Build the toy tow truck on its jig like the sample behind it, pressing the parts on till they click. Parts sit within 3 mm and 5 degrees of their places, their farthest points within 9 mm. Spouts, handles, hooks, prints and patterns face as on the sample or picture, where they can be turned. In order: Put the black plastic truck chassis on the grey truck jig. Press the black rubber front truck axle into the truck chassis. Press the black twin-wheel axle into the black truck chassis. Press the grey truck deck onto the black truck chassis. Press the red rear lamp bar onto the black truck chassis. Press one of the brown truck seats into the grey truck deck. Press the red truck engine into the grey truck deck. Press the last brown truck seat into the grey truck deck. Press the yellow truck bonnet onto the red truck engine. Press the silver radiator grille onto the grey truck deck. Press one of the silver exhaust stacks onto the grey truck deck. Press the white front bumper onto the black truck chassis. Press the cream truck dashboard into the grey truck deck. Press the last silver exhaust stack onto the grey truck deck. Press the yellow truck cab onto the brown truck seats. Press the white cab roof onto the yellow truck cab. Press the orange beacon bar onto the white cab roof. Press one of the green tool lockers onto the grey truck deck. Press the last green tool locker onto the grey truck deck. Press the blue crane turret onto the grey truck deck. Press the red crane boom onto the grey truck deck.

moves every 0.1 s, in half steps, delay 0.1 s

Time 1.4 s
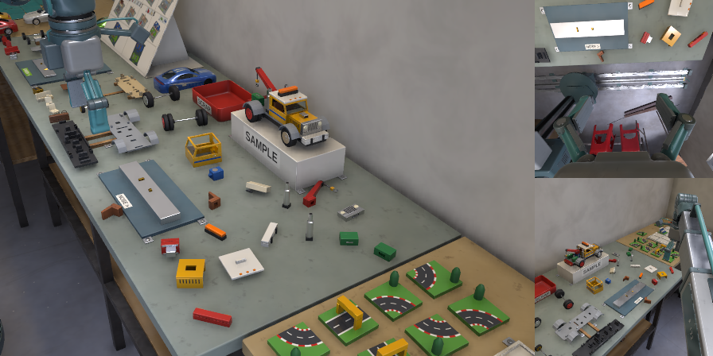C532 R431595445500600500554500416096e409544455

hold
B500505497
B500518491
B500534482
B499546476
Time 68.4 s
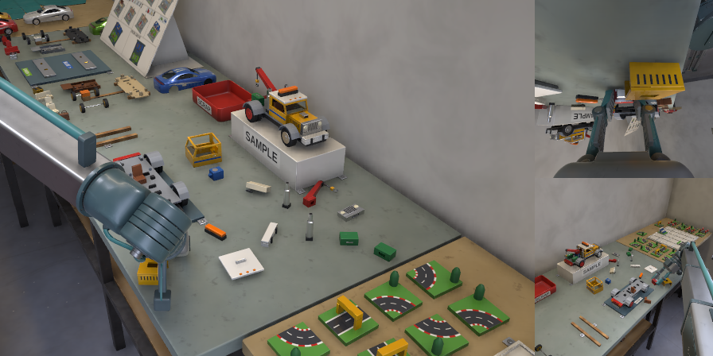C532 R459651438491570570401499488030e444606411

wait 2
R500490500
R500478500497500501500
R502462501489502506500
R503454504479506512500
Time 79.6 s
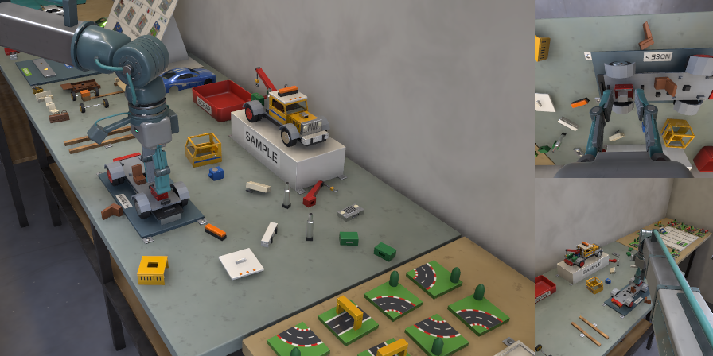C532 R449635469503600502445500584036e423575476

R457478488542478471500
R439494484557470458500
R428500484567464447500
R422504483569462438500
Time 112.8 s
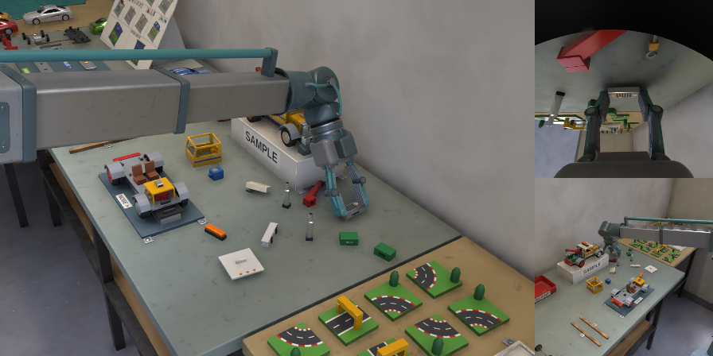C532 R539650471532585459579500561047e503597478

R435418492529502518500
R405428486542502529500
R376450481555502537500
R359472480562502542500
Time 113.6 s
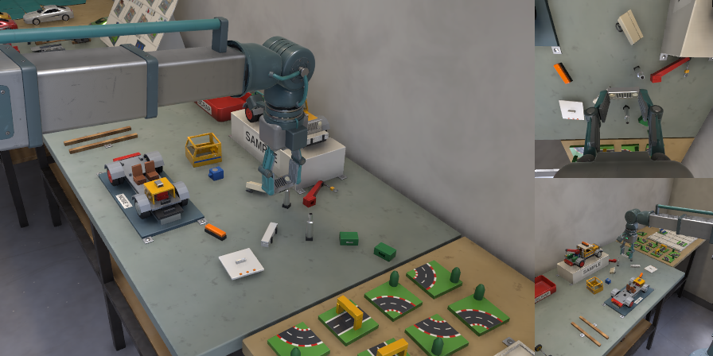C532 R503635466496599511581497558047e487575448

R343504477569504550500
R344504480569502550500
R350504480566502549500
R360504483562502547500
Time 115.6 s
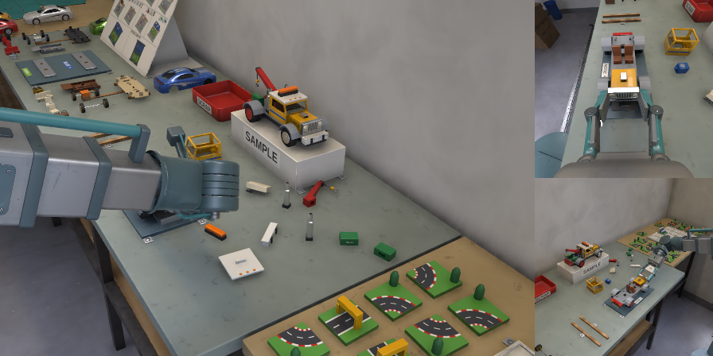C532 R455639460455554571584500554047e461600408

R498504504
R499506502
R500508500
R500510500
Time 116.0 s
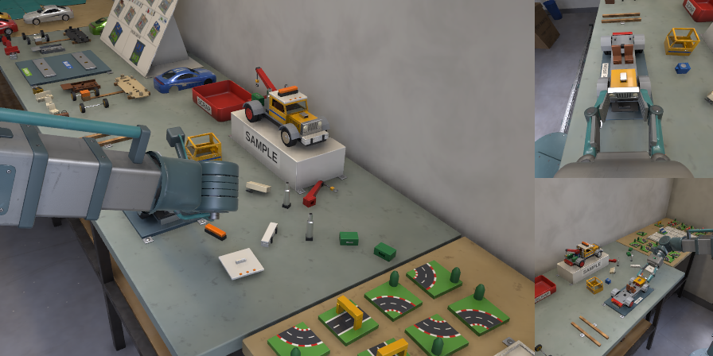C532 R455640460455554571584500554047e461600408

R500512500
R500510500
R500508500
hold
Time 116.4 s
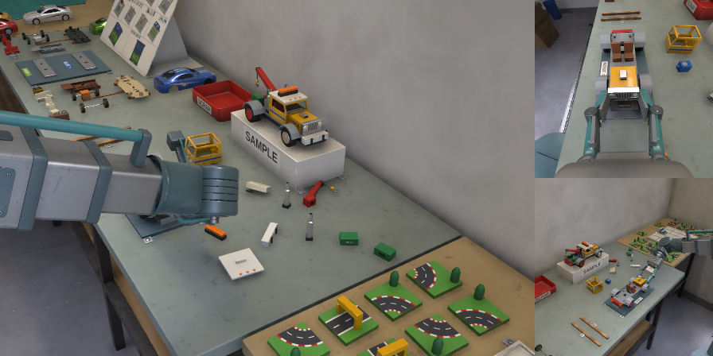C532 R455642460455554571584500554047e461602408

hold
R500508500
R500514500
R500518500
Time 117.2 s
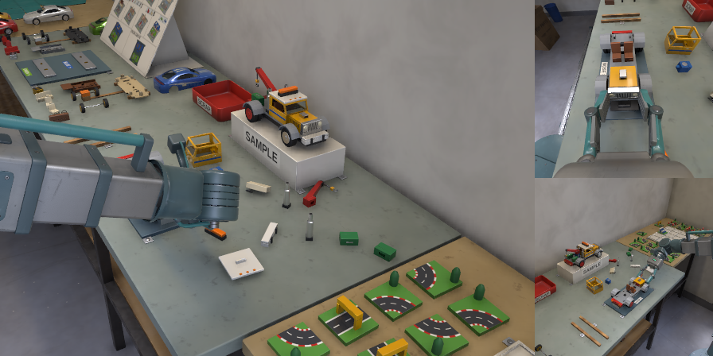C532 R455642460454552572584500554047e462603408

R500512500496500498500
R501502498498500499510
R501500498498500499505
hold
hold
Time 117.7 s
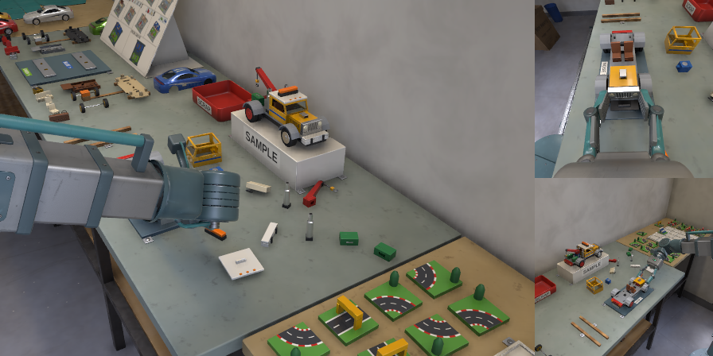C532 R455643460454552572584500554052e461603408

R500496500
R500486500
R500472500
R500460500
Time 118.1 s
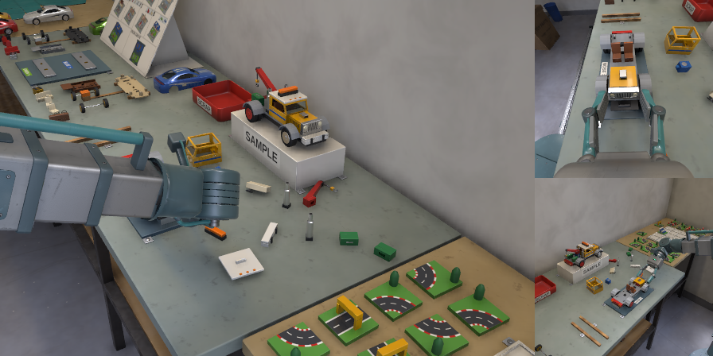C532 R455641460454553572584500554052e461602408

R502458501
R509470504495498496500
R525482507492496489474
R556492517481492475500
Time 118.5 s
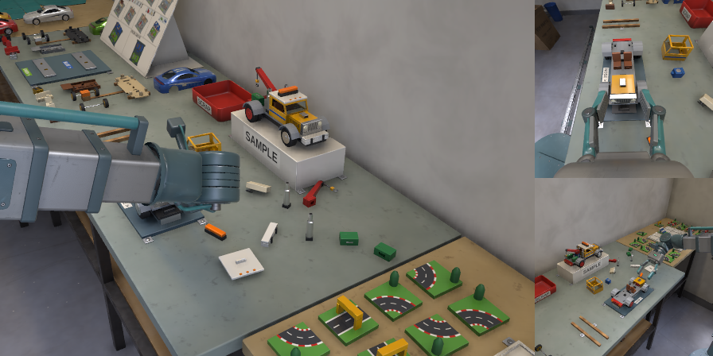C532 R456635461455554571584499554052e461597408

R589494527470486461500
R623494536457478446500
R646494542445474439500
R661494547438468435500
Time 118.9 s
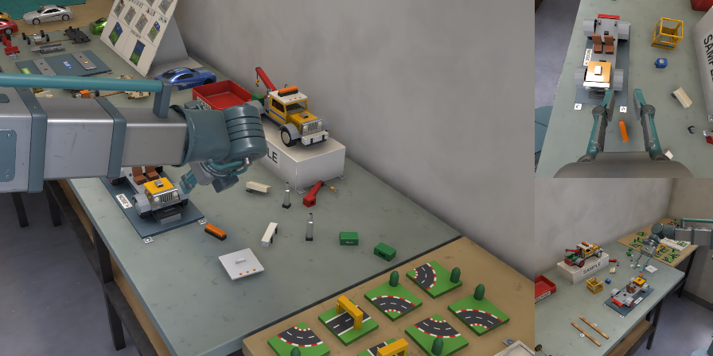C532 R471634465464575555578492562026e470587417

R664496551435466436500
R654498548438466444500
R637504542443470451500
R603514531454476465500
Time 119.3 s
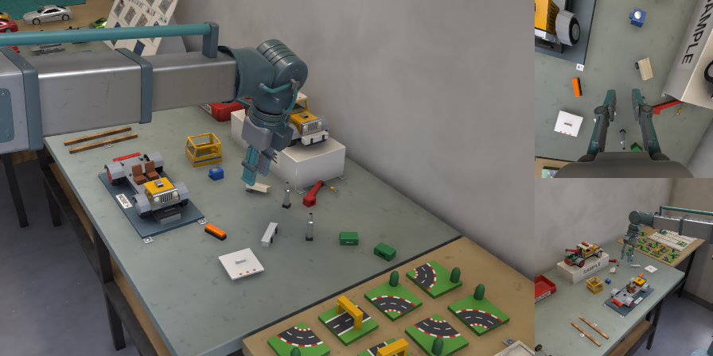C532 R497634473487597519561493579026e484576444

R569522522467482476500
R537520511482490487500
R515512505
hold
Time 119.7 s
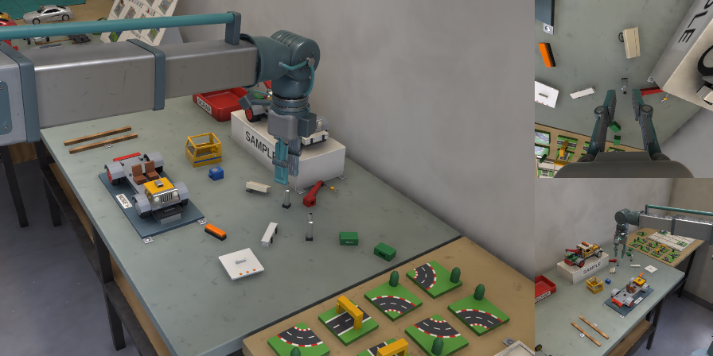C532 R509636476500600500552500585026e491576460

hold
hold
R500508500
R500516500500498500500
R500532500
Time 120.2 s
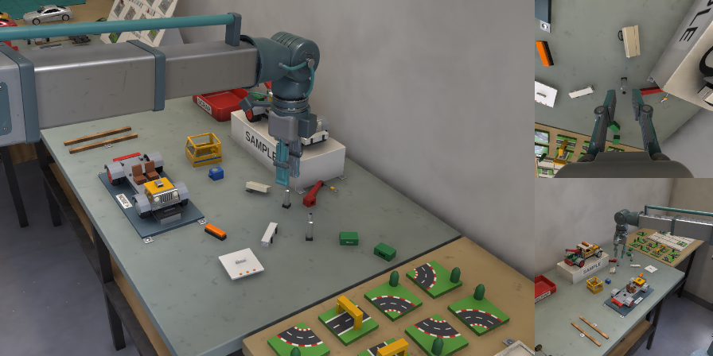C532 R509637476500600499552500585026e491577460

R502544501
R500554500
R500556500
R500546500
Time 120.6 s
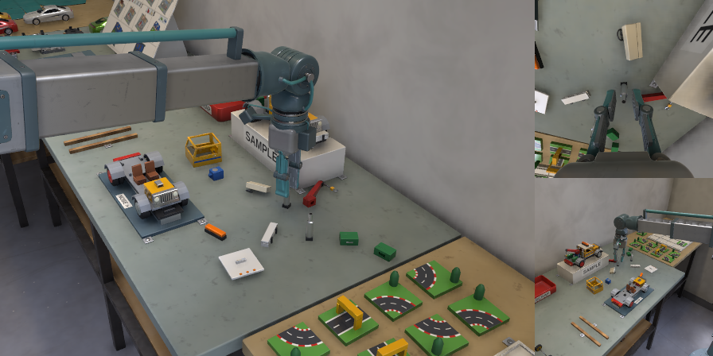C532 R509644477500600499552500586026e491582461

R500534500502500501474
R500518500
R501510498
hold
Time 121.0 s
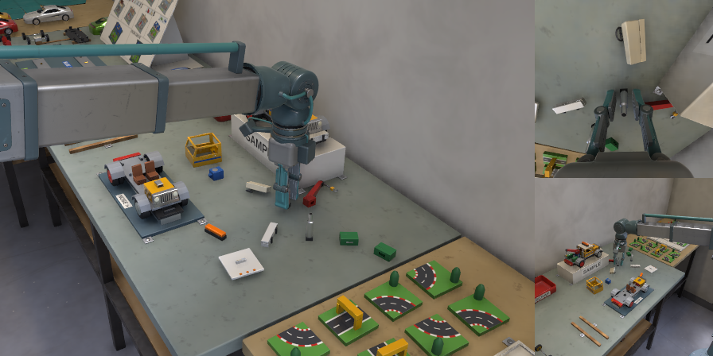C532 R509650476500600500552500586024e491588460

R500502500
hold
hold
hold
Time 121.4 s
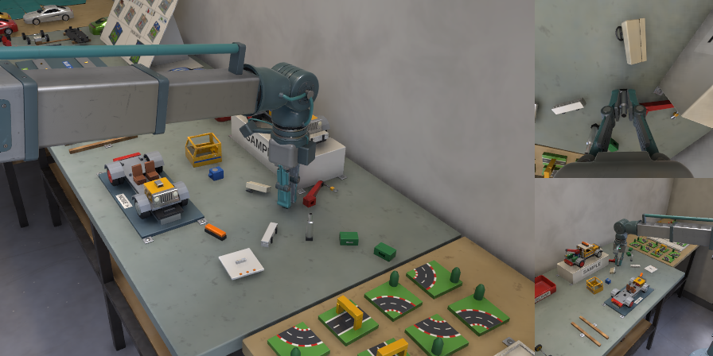C532 R509650476500600500552500586011e491589460

hold
R500488500
R495472502
R480442506500504500500
R456418510501508498500
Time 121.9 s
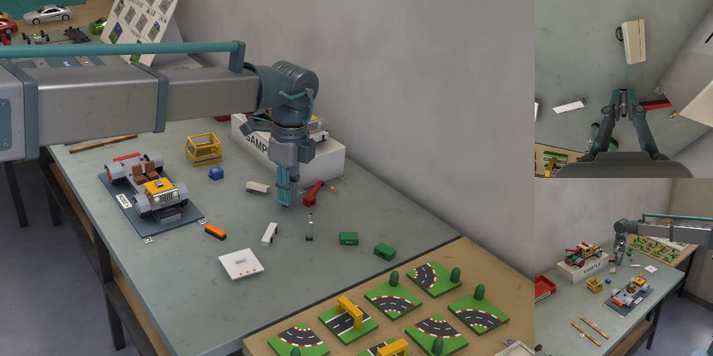C532 R509649477500600500551500586010e491587460

R421408518500516500500
R389414525500522500500
R360436534500526500500
R343462537500530500500
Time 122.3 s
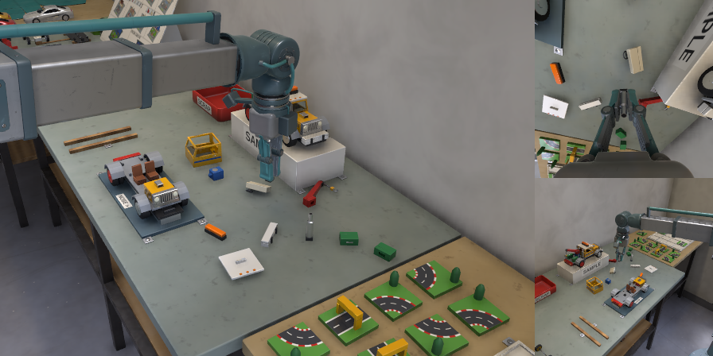C532 R498635479500600500558500582010e480575462

R334484537500532500500
R333496536499532502500
R334500537499532502500
R340502535499532502500
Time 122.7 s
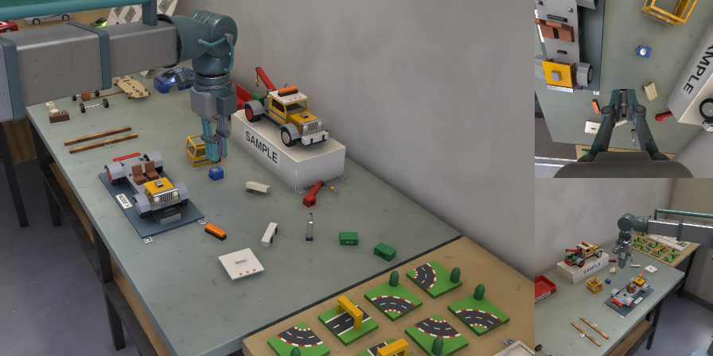C532 R472630485501600500571499570010e456571466

R359502531501528503500
R383502527502522501500
R421502518502516501500
R453504511
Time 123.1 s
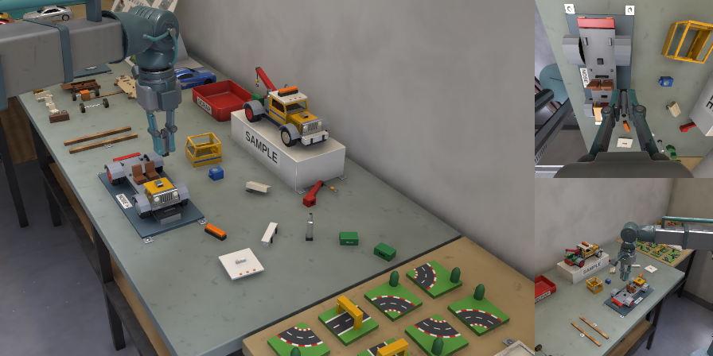C532 R447630491500600500582500557010e435571469

R478518505
R492534503499502502500
R497540501
R500538500
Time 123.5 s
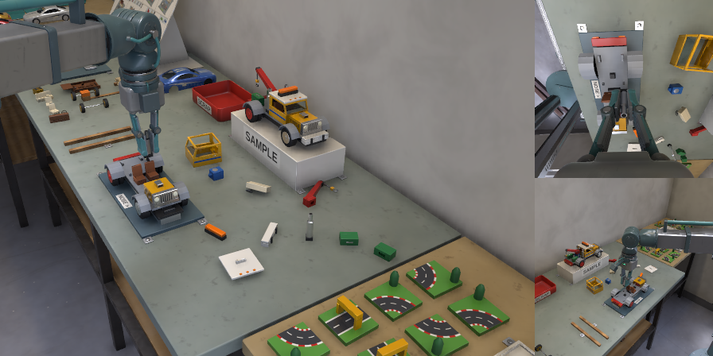C532 R441634492500600500584500554010e429574470

R500524500
R500512500
hold
hold
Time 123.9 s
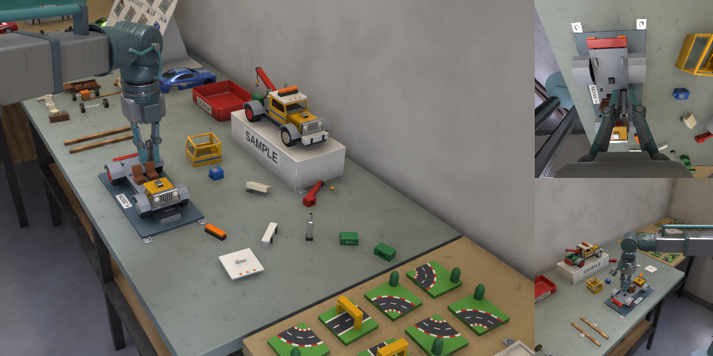C532 R441638492500600500584500554010e430577470

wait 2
R500502500
R500506500503500499500
R500510500
R500512500
R500512500
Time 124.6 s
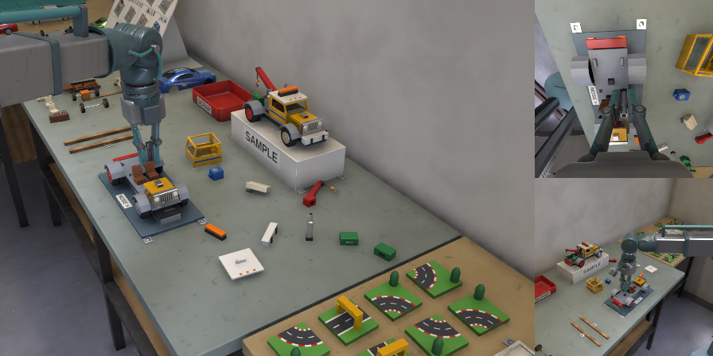C532 R441638492500600501584500554010e429578470

R500510500
hold
R500504500
hold
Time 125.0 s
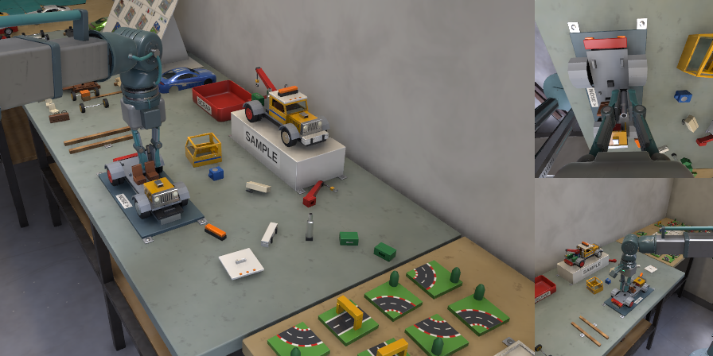C532 R441640492500600501584499554010e429579470

hold
R500510500
R500516500
R500522500
R500526500
R500528500
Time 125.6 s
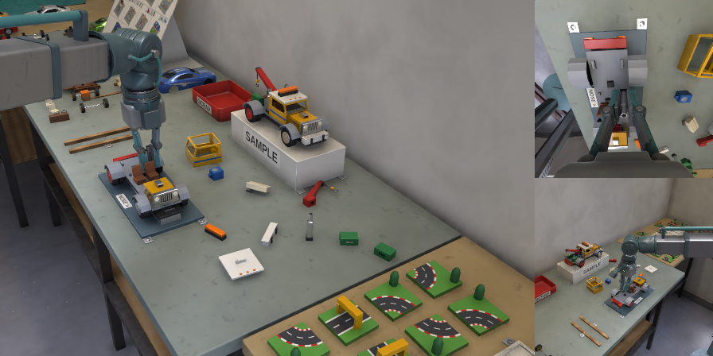C532 R441640492500600501584499554010e429579470

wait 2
R500516500
R500504500498500499510
R500502500498500499506
hold
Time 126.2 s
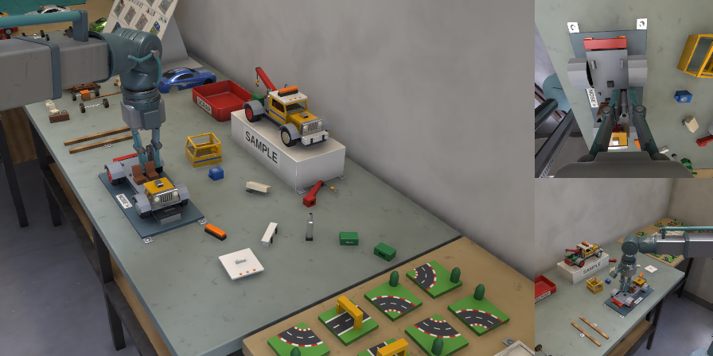C532 R441640492500600501584499554010e429579470

hold
R500496500
R500488500
R500474500
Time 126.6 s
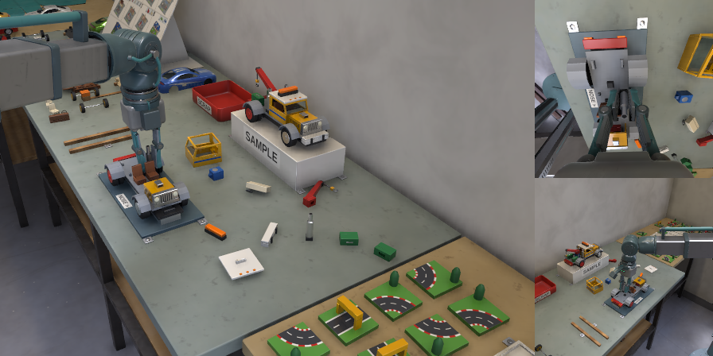C532 R441641492501600501584499554017e429579470

R500450500
R501428498
R504418497500498500500
R511420492500496500540
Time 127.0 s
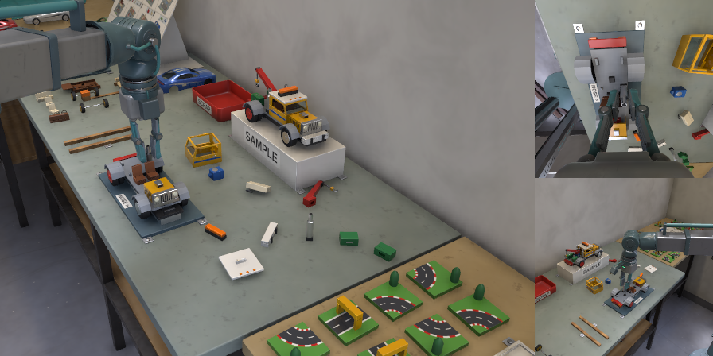C532 R441634492501600501584499554017e429573470

R532442480500490500540
R555464464500482500540
R583484446500472500540
R606494430500464500540
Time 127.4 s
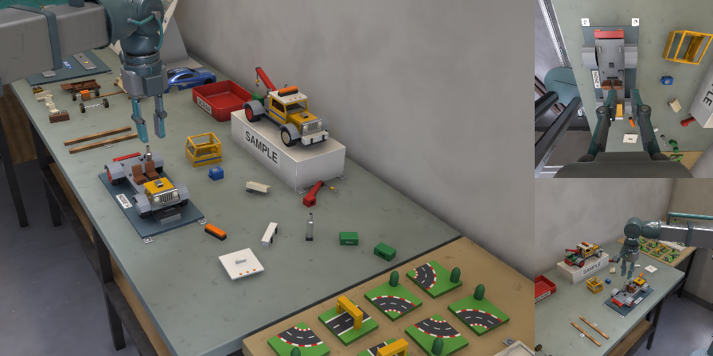C532 R445623489501600501582499558027e432564467

R622504420498458499532
R631516414498456499500
R634538413498456499500
R634560413498456499500
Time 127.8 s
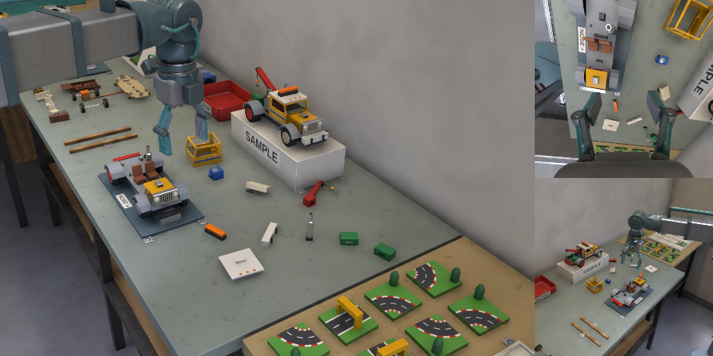C532 R464623477500600501567499574072e448564457

R632582412498456499500
R631596414498456499500
R620598419498460499500
R604590430500464500500
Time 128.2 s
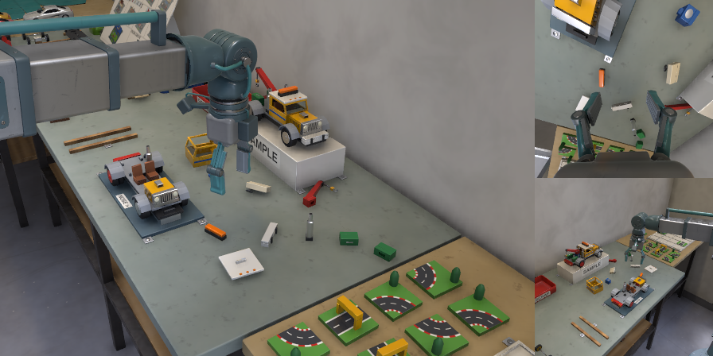C532 R486634462500600500546500589072e468574445

R578570448500474500500
R552548465498482499500
R528526482498490499500
hold
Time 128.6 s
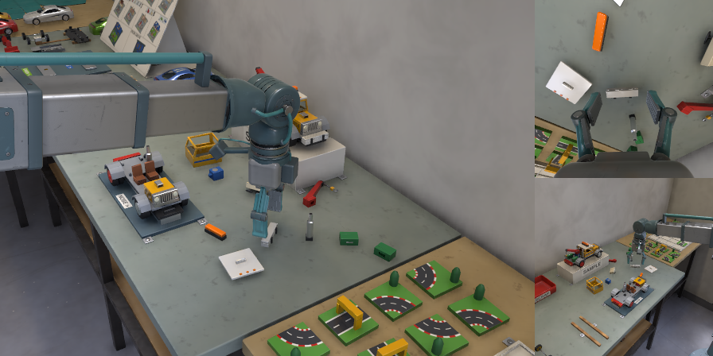C532 R501647452500600500530500595072e482585437

hold
hold
hold
R498508499
R497516501501502498500
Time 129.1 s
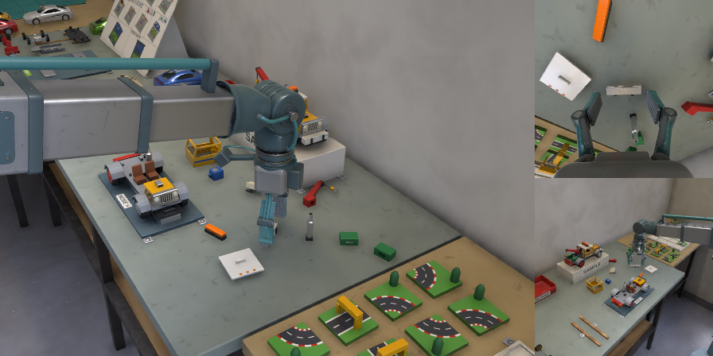C532 R503649452500600500528500596072e483587437

R497522501
R499522502501500498460
R500518500500500500460
R500512500500500500460
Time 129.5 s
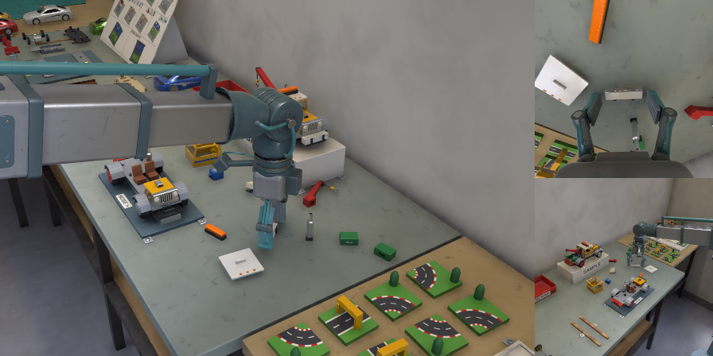C532 R502652452501600500528500596071e482589437

R500506500500500500460
R500502500500500500460
R500502500500500500490
R500502500500500500490
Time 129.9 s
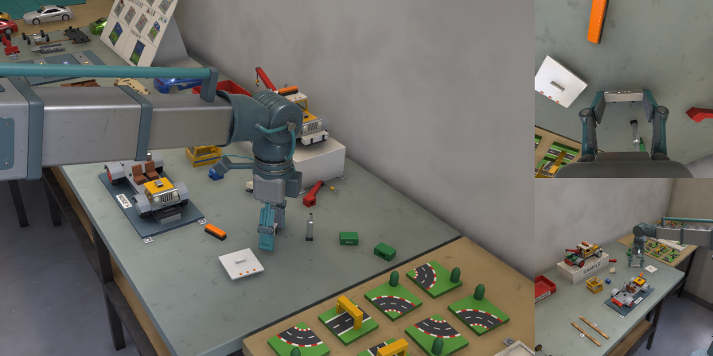C532 R502653452501600500528500596058e482590437

R500502500500500500490
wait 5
R500490500
R496474500500502500500
R479452503500508500500
R457438506500518500500
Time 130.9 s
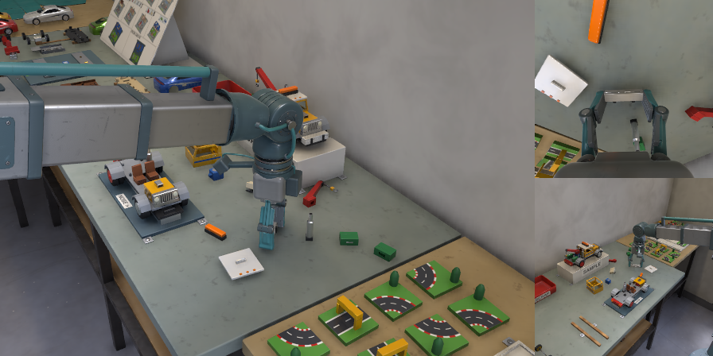C532 R502652452501600500528500596057e482589437

R423446513500534500500
R392462518500548500500
R363482519500562500500
R348492523500568500500
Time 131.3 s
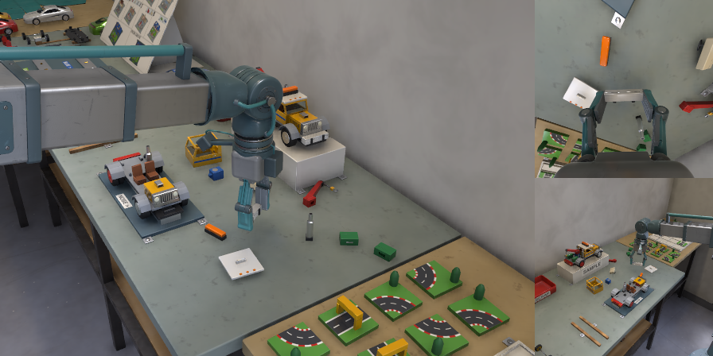C532 R492643453501600500544500590057e472581438

R348498523501568503500
R360500520501562503500
R389502516501550503500
R422502512499536502500
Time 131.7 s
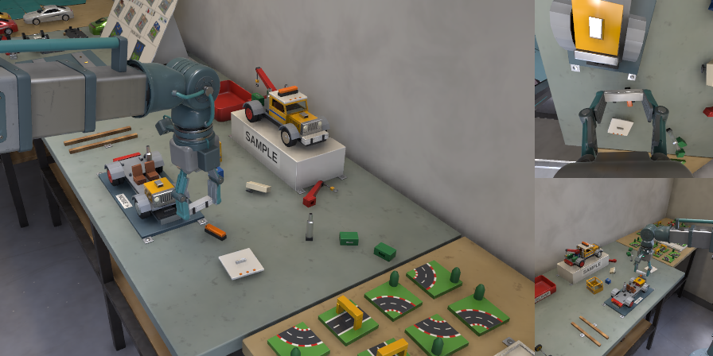C532 R467642457501600500574500567057e450580439

R455506507
R480508504500510500500
hold
hold
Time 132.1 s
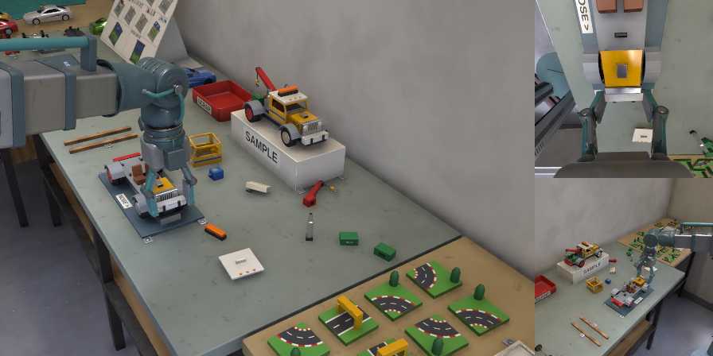C532 R456643459500600499584500555057e441581440

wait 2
R499502502502500501500
R497504501
R497506501
R499508502
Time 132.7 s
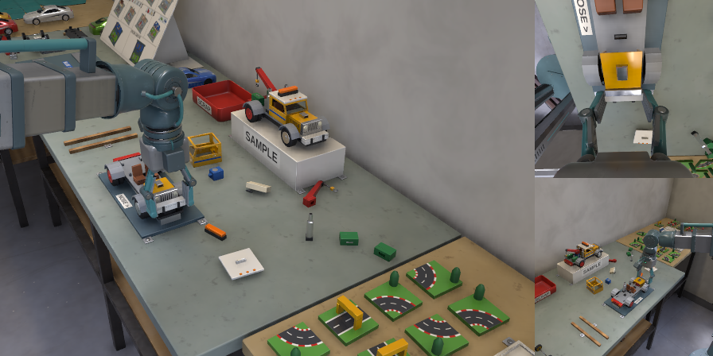C532 R456643459500600500584500554057e440581440

R499510502
R500510500
R500512500
R500512500
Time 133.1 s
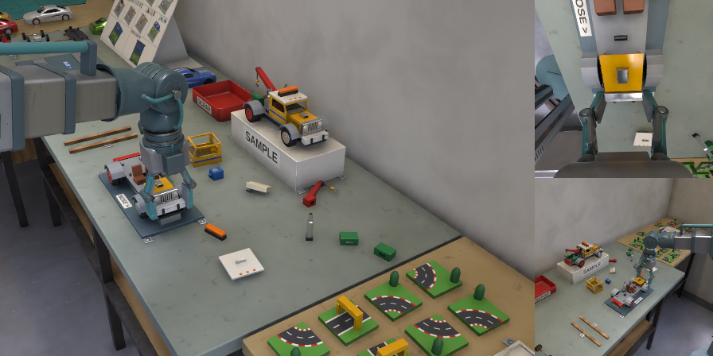C532 R456645459500600501584500554057e440582440

hold
hold
R500500500
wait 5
R500508500499500502500
R498516499501500503500
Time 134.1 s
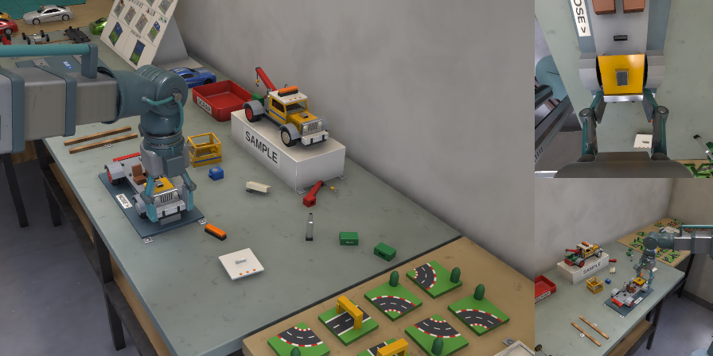C532 R456646459500600500584500554057e440583440

R498522499
R498528499
hold
hold
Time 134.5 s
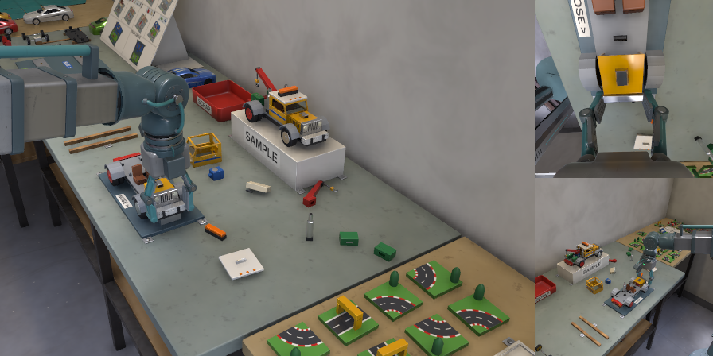C532 R456646459499600502584500554057e441583440

hold
R499514497
R500504500499500502510
R500500500499500502505
hold
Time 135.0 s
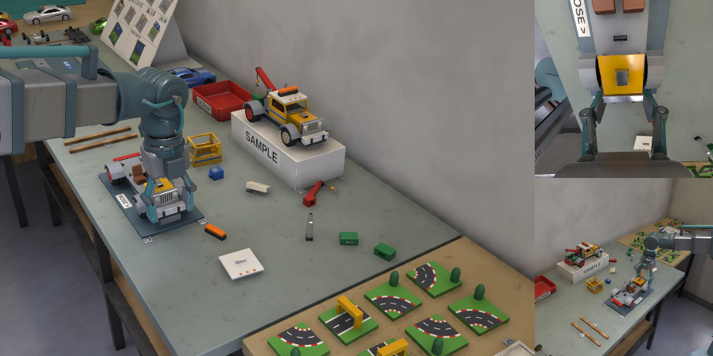C532 R456646459500600502584499554057e441583439

hold
R500498500
hold
R500498500
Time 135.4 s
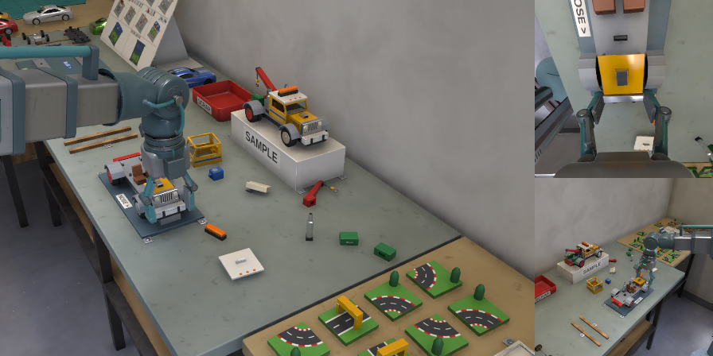C532 R456646459499600502584500554063e441584439

R500488500
R500476500
R501452498
R501436498500500500497
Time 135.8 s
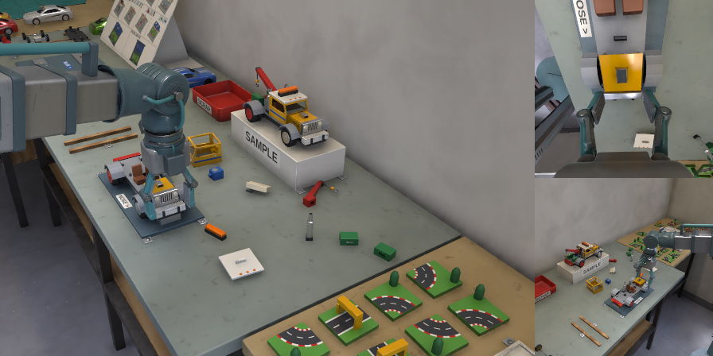C532 R456644459499600502584500554063e441582439

R500434500
R500446500
R506468505503506499500
R516484512506514496500
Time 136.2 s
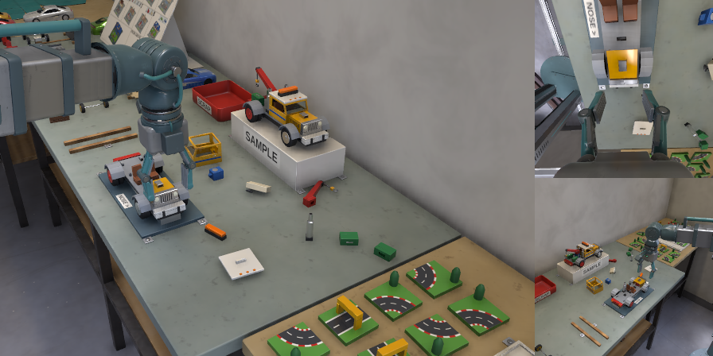C532 R456633459499600502584500554060e441574439

R537496529516528494500
R559500543525544494500
R584502562537562493500
R603506573545576494500
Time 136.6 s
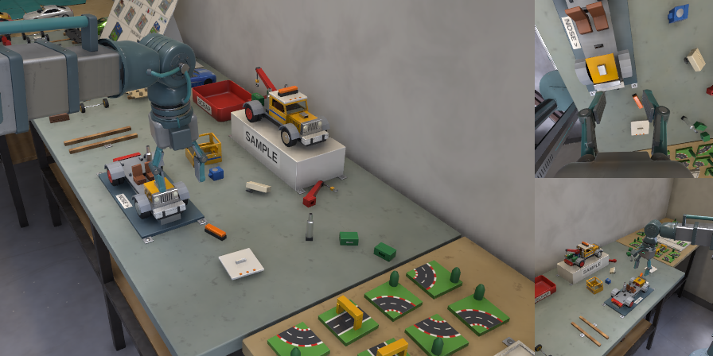C532 R463632464503599511592493538060e444572439

R614516582552584498500
R617530584556584504500
R609548578554576508500
R595562567550564510500
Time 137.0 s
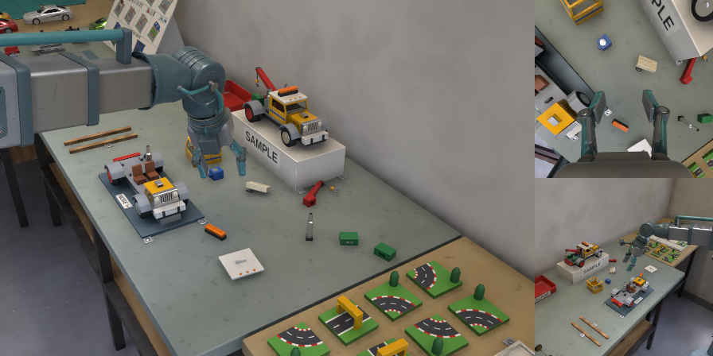C532 R481636477514592535599489489060e454577440

R571558551538548509500
R548546534528532507500
R525528518516518503500
R510512507
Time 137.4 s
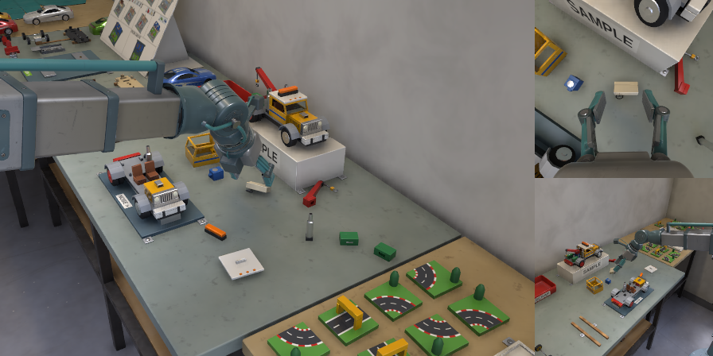C532 R493644486521584550592499462060e463589441

hold
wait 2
R503506504
R505512504
R505522504
